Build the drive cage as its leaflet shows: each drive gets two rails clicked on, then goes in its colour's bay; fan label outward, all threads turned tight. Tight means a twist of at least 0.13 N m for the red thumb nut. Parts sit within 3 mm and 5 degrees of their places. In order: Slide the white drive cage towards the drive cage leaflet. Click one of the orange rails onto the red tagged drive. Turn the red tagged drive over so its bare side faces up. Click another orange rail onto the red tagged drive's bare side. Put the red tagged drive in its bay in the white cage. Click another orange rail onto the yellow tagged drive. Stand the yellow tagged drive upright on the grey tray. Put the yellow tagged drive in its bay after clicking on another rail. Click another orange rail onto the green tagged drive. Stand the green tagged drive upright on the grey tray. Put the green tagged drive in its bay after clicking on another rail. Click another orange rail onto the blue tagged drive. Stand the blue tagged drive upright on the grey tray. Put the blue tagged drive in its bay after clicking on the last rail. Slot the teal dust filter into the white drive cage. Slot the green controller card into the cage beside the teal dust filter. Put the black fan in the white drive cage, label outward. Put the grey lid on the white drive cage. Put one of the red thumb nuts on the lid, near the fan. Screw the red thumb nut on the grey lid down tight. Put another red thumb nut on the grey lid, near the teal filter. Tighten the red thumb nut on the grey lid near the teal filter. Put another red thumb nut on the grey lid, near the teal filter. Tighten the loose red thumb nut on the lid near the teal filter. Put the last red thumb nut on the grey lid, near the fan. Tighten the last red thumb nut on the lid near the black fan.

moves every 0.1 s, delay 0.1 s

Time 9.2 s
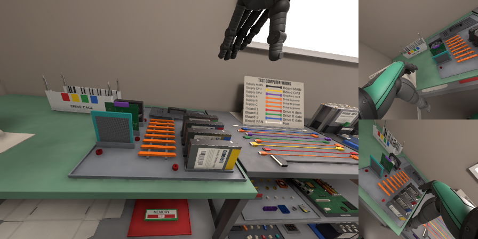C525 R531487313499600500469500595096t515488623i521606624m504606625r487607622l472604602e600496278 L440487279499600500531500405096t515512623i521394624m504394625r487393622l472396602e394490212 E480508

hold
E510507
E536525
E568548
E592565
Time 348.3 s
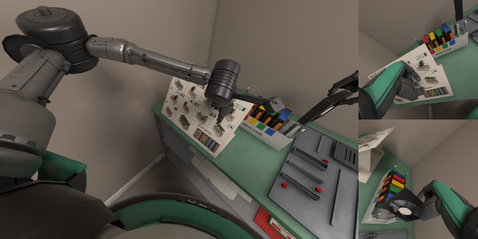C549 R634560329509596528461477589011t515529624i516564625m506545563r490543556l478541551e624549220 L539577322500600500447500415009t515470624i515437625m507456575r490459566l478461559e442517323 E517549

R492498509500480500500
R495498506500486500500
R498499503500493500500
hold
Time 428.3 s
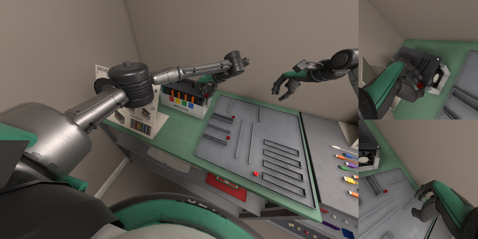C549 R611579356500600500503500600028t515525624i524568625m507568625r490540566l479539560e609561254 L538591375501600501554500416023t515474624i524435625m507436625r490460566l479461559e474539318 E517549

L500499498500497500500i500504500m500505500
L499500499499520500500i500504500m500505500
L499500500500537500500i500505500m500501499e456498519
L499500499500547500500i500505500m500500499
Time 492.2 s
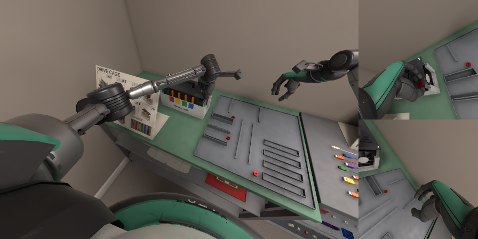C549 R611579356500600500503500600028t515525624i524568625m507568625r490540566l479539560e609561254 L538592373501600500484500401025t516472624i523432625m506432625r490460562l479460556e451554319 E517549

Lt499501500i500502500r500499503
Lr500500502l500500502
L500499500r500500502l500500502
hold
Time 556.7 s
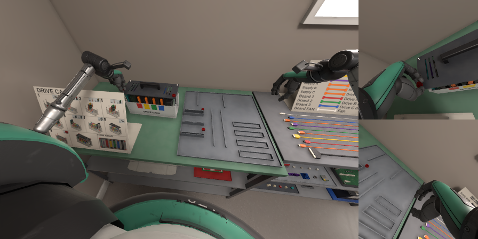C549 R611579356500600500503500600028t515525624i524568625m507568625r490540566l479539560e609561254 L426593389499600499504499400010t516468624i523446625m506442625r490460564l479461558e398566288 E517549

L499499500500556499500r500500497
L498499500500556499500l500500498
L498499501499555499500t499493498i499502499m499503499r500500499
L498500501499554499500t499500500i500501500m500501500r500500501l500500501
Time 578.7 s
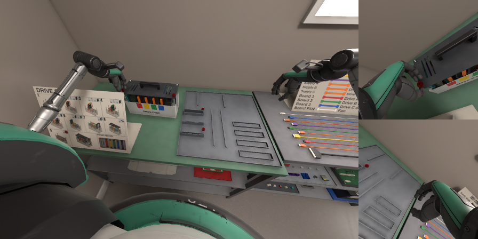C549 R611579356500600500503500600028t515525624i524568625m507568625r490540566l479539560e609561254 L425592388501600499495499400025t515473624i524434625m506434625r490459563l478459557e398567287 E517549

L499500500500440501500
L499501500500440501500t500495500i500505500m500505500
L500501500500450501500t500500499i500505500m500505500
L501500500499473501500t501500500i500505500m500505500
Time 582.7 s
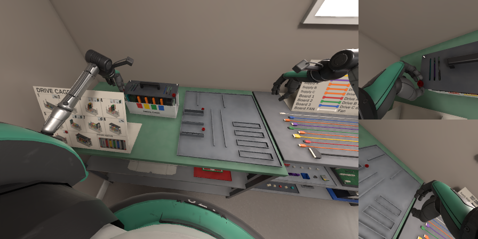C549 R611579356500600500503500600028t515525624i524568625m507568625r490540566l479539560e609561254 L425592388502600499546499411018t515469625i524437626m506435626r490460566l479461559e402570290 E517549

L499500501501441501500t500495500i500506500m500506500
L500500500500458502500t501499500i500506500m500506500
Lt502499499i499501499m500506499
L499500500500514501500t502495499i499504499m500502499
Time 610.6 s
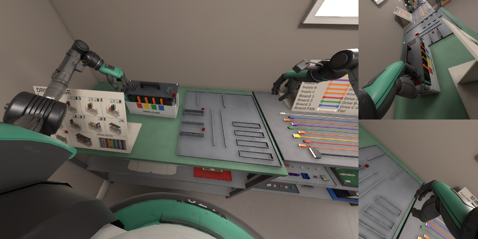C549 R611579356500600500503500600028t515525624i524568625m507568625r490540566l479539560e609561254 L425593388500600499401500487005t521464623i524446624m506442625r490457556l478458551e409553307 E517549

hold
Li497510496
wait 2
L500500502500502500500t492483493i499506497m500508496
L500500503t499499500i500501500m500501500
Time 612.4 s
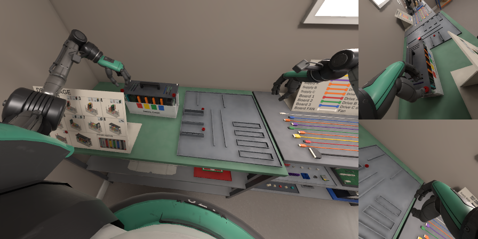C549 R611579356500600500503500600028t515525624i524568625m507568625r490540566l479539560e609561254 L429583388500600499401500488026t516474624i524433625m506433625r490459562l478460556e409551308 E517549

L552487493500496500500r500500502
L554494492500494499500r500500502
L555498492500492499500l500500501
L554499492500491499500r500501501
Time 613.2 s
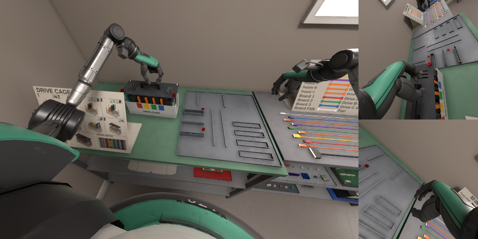C549 R611579356500600500503500600028t515525624i524568625m507568625r490540566l479539560e609561254 L474576381499600499405499469026t516473624i524433625m506433625r490460566l478461559e417561308 E517549

L554505492501492499500
L552512492501493500500
L548521493500494500500
L543530493500496499500
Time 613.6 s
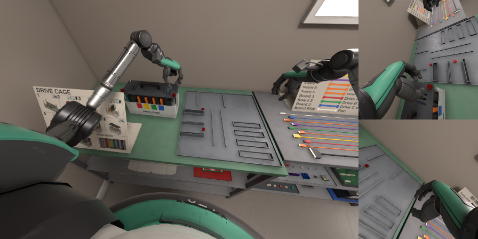C549 R611579356500600500503500600028t515525624i524568625m507568625r490540566l479539560e609561254 L498579377499600499409499458026t516473624i524433625m506433625r490460566l479461560e427565310 E517549

L537538494
L530541495501499500500
L522535496
L514525497
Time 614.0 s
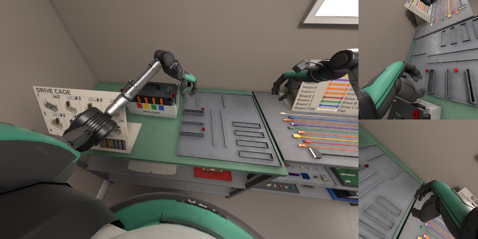C549 R611579356500600500503500600028t515525624i524568625m507568625r490540566l479539560e609561254 L515594374500600499411499454026t516473624i524433625m506433625r490460566l479461560e436571309 E517549

L506512498
L501504499
hold
hold
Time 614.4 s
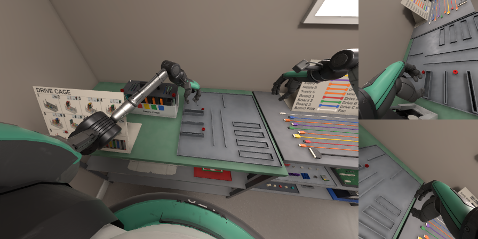C549 R611579356500600500503500600028t515525624i524568625m507568625r490540566l479539560e609561254 L519601373500600500411500454026t516473624i524433625m506433625r490460566l479461560e438573308 E517549

hold
hold
B499502496
B494509483
B488518466
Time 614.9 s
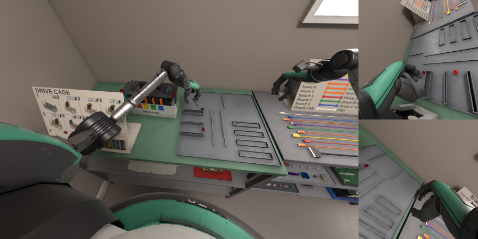C549 R611579356500600500503500600028t515525624i524568625m507568625r490540566l479539560e609561255 L518601373500600500411500454026t516473624i524433625m506433625r490460566l479461560e437573307 E517549

B484526452
B481532442
B479535436
B479535436
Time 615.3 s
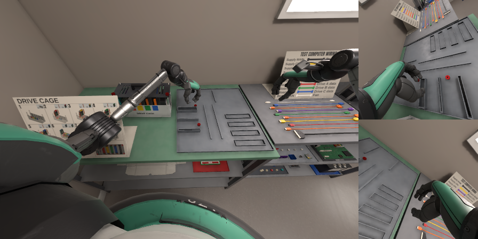C548 R611579356500600500503500600028t515525624i524568625m507568626r490540566l479539560e610561258 L519601374500600500411500454026t516473624i524433625m506433625r490460566l479461560e438573307 E517549

B481532441
B484526452
B489517467
B495508485
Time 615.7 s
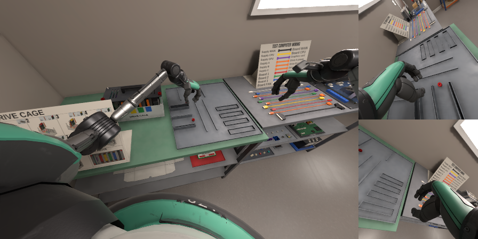C548 R611578356500600500503500600028t515525624i524568625m507568626r490540566l479539560e610561254 L519601374500600500411500454026t516473624i524433625m506433625r490460566l479461560e439573308 E517549

hold
L503501502
hold
hold
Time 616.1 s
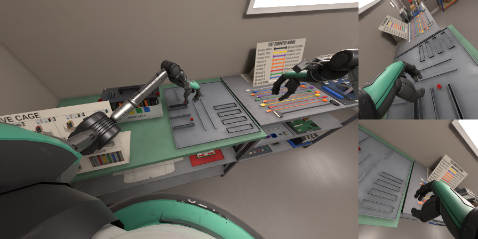C549 R611579356500600500503500600028t515525624i524568625m507568625r490540566l479539560e608561254 L518601373500600500411500454026t516473624i524433625m506433625r490460566l479461560e437573307 E517549

hold
L499509499
L499523500
L499538500
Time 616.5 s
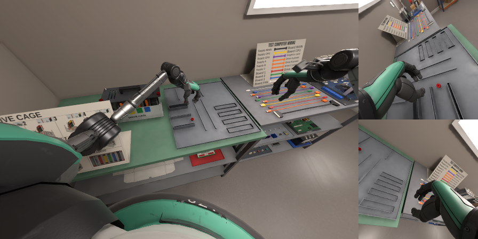C549 R611579356500600500503500600028t515525624i524568625m507568625r490540566l479539560e609561254 L519604374500600500411500454026t516473624i524433625m506433625r490460566l479461560e438574307 E517549

L498546499
L498540498
L498528498
L499514499
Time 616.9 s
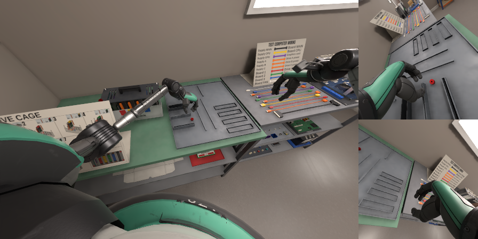C549 R611579356500600500503500600028t515525624i524568625m507568625r490540566l479539560e609561254 L518619373500600499411500454026t516473624i524433625m506433625r490460566l479461560e438578303 E517549

L500504500
L500500500501500500500
L500500500
hold
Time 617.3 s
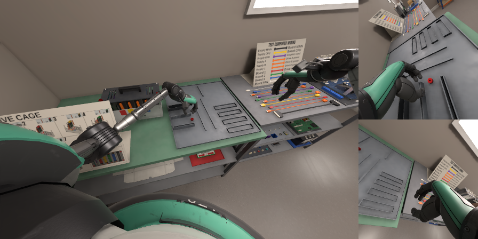C549 R611579356500600500503500600028t515525624i524568625m507568625r490540566l479539560e609561254 L518623373500600500411500454026t516473624i524433625m506433625r490460566l479461560e438579302 E517549

hold
hold
hold
L501499500
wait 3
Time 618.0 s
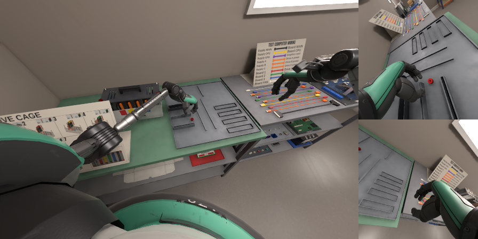C549 R611579356500600500503500600028t515525624i524568625m507568625r490540566l479539560e609561254 L518623373500600500411500454026t516473624i524433625m506433625r490460566l479461560e438579302 E517549

L505504495
L509508490
L510512489
L508513491
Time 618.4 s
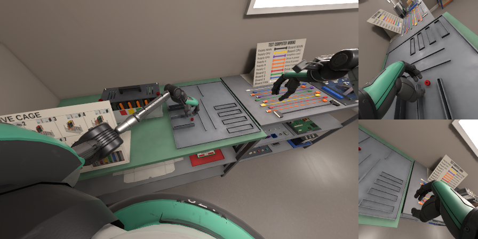C549 R611579356500600500503500600028t515525624i524568625m507568625r490540566l479539560e609561254 L520625371500600500411500454026t516473624i524433625m506433625r490460566l479461560e439580301 E517549

L505513495
L502512498499500500500
L500507499
hold
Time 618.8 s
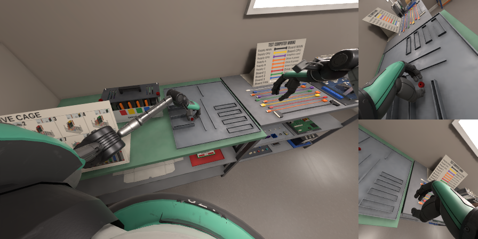C549 R611579356500600500503500600028t515525624i524568625m507568625r490540566l479539560e609561254 L522631369500600500411500454026t516473624i524433625m506433625r490460566l479461560e440582300 E517549

L499500500
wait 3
L500500500
L500502500
L500503500
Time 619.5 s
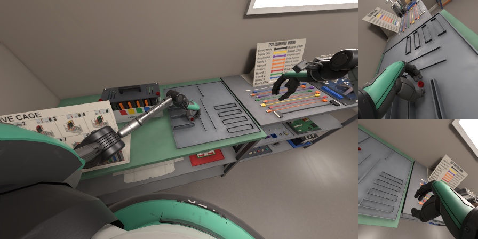C549 R611579356500600500503500600028t515525624i524568625m507568625r490540566l479539560e609561254 L522631369500600500411500454026t516473624i524433625m506433625r490460566l479461560e440582300 E517549

L500504500
L500505500
L500504499
L500500500i500499500
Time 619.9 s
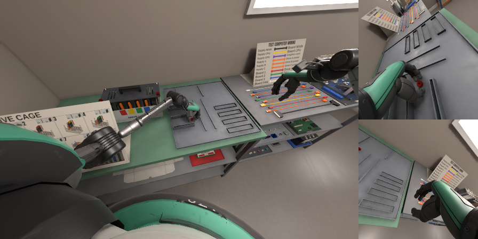C549 R611579356500600500503500600028t515525624i524568625m507568625r490540566l479539560e609561254 L522633369500600500411500454026t516474624i524433625m506433625r490460566l479461560e441582300 E517549

Lt500494499i500501500m500502499r500500499l500500499
Lt501490498i499504500m500505499r500500497l500500497
Lt501487497i499505499m500505498
Li499506499m500505499r500500497
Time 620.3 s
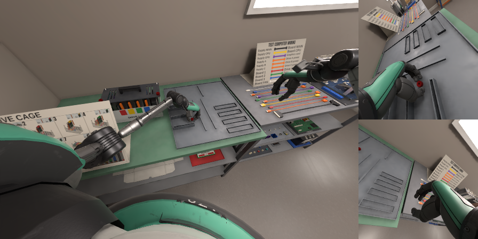C549 R611579356500600500503500600028t515525624i524568625m507568625r490540566l479539560e609561254 L522633369500600499411500454020t516469623i524434625m506435624r490460565l479461559e441582300 E517549

Lt500494498i500505499m500504499r500500497l501499498
L500499499t499499500i500501500m500502500l501499498
Lt498508502i501496501m500498501r500500497l501499498
L500499500t499506502i500497501m500499501r500499498l500500498
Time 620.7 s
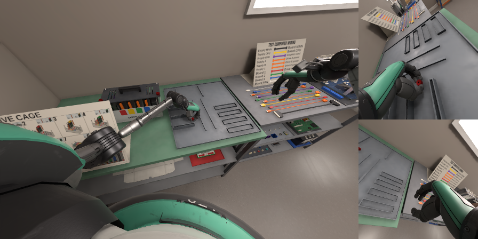C549 R611579356500600500503500600028t515525624i524568625m507568625r490540566l479539560e609561254 L522633369500600500411500454012t516464622i523437624m506438624r490460562l479460556e441582300 E517549

L500499500500501500500t500499500i500501500m500501500r500499499l500501500
L500499500t501492498i500505499m500504499r500499499l500500499
Lt501490498m500505499r500499498l500499498
Lt500494498l500499498
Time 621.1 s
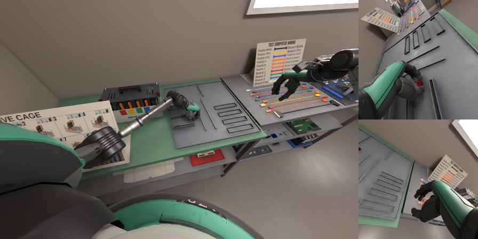C549 R611579356500600500503500600028t515525624i524568625m507568626r490540566l479539560e609561254 L522633369500600499411500454014t516466623i523437625m506438624r490459560l479460554e441582300 E517549

Lt500496499r500499498l500499498
Lt500495499i499503500m500504499r500499498
hold
Lt500494498i499503499m500505498r500499499
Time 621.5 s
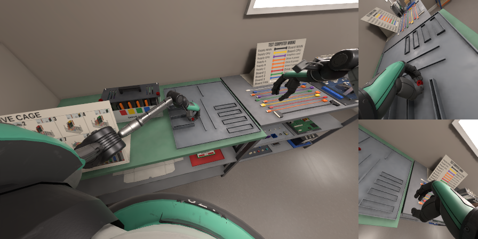C549 R611579356500600500503500600028t515525624i524568625m507568625r490540566l479539560e609561254 L522633369500600500411500455012t516465623i524438625m506439625r490458557l478459552e441582300 E517549

L500500500500499500500t500492498i500504499l500500499
hold
Lm499505498
Lt500491497i499504499
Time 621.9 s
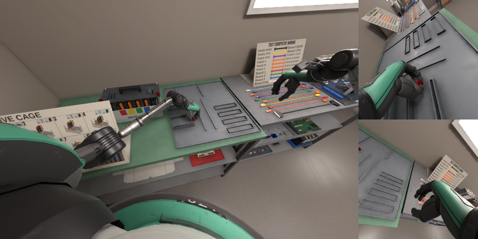C549 R611579356500600500503500600028t515525624i524568625m507568625r490540566l479539560e609561254 L522633369500600500411500454011t516465623i524439625m507439625r490457556l478458551e441582300 E517549

L500498500
L500494500
L500490500
L500489500
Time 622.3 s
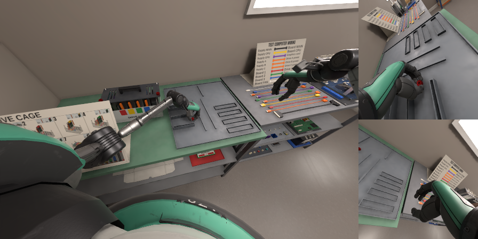C549 R611579356500600500503500600028t515525624i524568625m507568625r490540566l479539560e609561254 L522631369500600500411500454010t516464623i524439625m506439625r490457556l478458551e441582300 E517549

L500490500
L500494500
hold
hold
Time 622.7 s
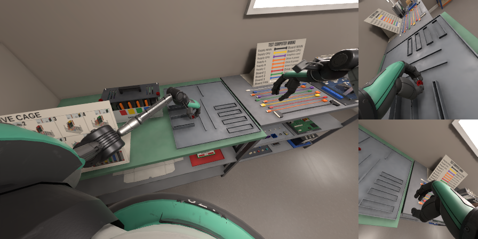C549 R611579356500600500503500600028t515525624i524568625m507568626r490540566l479539560e609561254 L522628369500600500411500454010t516464623i524439625m506439625r490457556l478458551e440581300 E517549

hold
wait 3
L496489500
L493477501
L489462502
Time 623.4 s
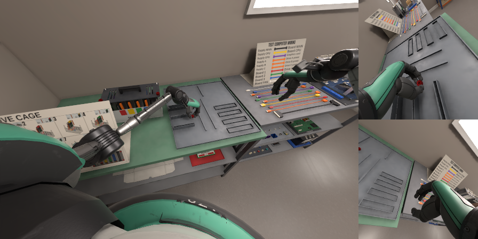C549 R611579356500600500503500600028t515525624i524568625m507568625r490540566l479539560e609561254 L521625369500600500411500454010t516464623i524439625m506439625r490457556l478458551e439581301 E517549

L486451502
L484445503
L484445502
L482444503499499500500
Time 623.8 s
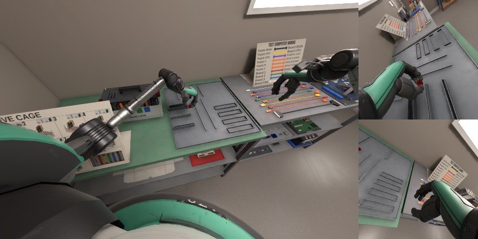C549 R611579356500600500503500600028t515525624i524568625m507568625r490540566l479539560e609561254 L515604370500600500411500454010t516464623i524439625m506439625r490457556l478458551e434577304 E517549

L479447504499497500500
L470454505500492500500
L460462506500487500500
L451475507500481500500
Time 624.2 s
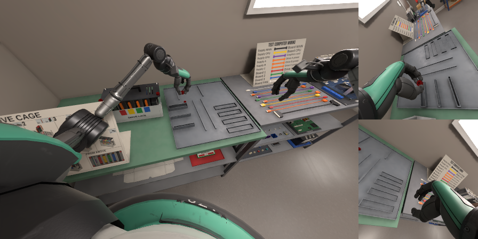C549 R611579356500600500503500600028t515525624i524568625m507568625r490540566l479539560e609561254 L504583372500600500416500446010t516464623i524439625m506439625r490457556l478458551e428570307 E517549

L446487508499476500500
L444495508499475500500
L444498509500474501500
L444499509500474501500
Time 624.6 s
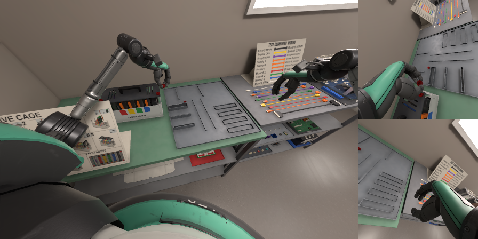C549 R611579356500600500503500600028t515525624i524568625m507568625r490540566l479539560e609561254 L483578375501600500436500423010t516464623i524439625m506439625r490457556l478458551e415568303 E517549

L445499509500474501500t499492498i499505499
L445499509500474501500
L444500509500473501500
L443500509500473501500
